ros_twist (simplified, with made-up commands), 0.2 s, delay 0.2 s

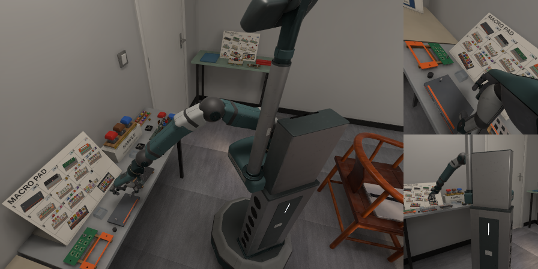R 121 717 831, -11 5 -99, 27 96 2, 37, tips 16 11 112, 15 83 114, 6 44 74. Base. Camera -521 561 1691, 71 -25 -65, -32 -95 1

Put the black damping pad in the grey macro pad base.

twist: {linear: {x: 0.000, y: 0.000, z: 0.000}, angular: {x: 0.00, y: 0.00, z: 0.00}}
gripper: {position: 0.037}
thumb: {thumb_x: 0.000, thumb_y: 0.000, thumb_z: 0.000}
index: {index_x: 0.000, index_y: 0.000, index_z: 0.000}
middle: {middle_x: 0.000, middle_y: 0.000, middle_z: 0.000}
cmd_vel: {linear: {x: -0.181, y: 0.009}, angular: {z: -0.54}}
